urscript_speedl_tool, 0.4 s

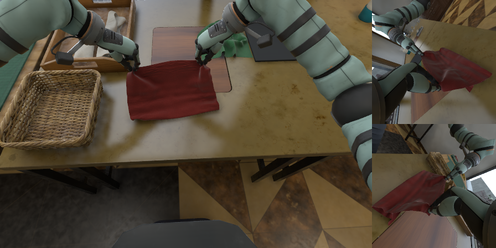R 60 357 394, -2 99 15, -99 0 -14, 0, tips 13 42 104, 13 52 105, 5 37 54. L -143 358 366, -3 99 14, -99 0 -16, 0, tips 12 -38 105, 14 -49 106, 5 -38 53. Base. Head -3 46. Camera 482, 1 88 48, 100 -1 0

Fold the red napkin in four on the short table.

speedl(in_tool([-0.011, -0.008, -0.112, 0.01, -0.22, 0.11]), a=5) # right
rq_move(254) # right
set_thumb([0.000, 0.000, 0.000]) # right
set_index([0.000, 0.000, 0.000]) # right
set_middle([0.000, 0.000, 0.000]) # right
speedl(in_tool([-0.034, -0.006, -0.107, 0.03, -0.21, 0.13]), a=5) # left
rq_move(255) # left
set_thumb([0.000, 0.000, 0.000]) # left
set_index([0.000, 0.000, 0.000]) # left
set_middle([0.000, 0.000, 0.000]) # left
set_base([0.000, 0.000, 0.000])
set_head([0.00, 0.00])
